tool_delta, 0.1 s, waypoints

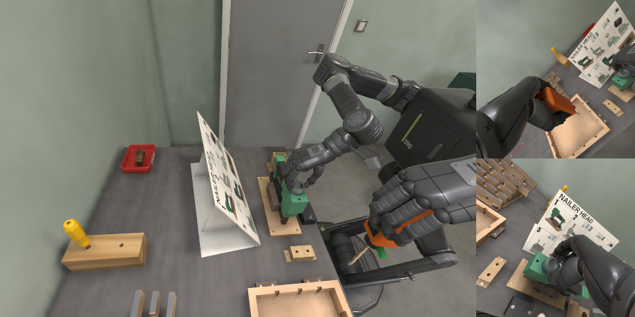R 214 455 403, -3 100 0, -100 -3 -9, 29, tips 15 23 124, 21 69 126, 4 66 125, -13 62 122, -28 64 109. L 257 257 170, 0 100 0, 100 -1 -10, 36, tips 15 -21 125, 20 -71 125, 3 -72 125, -12 -65 122, -28 -68 109. Base. Camera 675, 6 67 74, 100 -8 0

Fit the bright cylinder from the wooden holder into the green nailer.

R499499511501501500485t500511498i500491498m501497499r500500500l500500500 L500500499500500500485t504459484i501525492m501515495r500500500l500500500 B500500500
